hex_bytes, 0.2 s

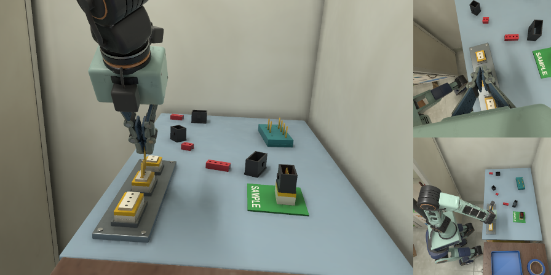R -99 209 585, 3 85 53, 100 0 -4, 3. Base. Camera 301, 1 32 95, 100 -4 0

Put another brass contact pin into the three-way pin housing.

7DF800834800800800FFF800800800
